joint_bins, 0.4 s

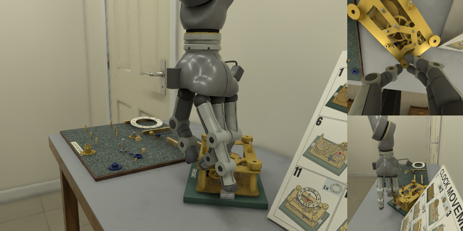R joints -40 51 -53 118 47 53 14, 527 -35 87, 0 0 -100, 16 -99 0, 9, tips 0 -18 174, 30 7 177, 0 14 177, -30 99 175. Torso joints 878. Base. Camera 267 -438 267, 45 86 -22, 89 -46 1

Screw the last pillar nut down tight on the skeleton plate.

119 136 118 129 136 137 175 0 128 128 128 128 128 128 128 128 128 128 128 128 128 128 128 128
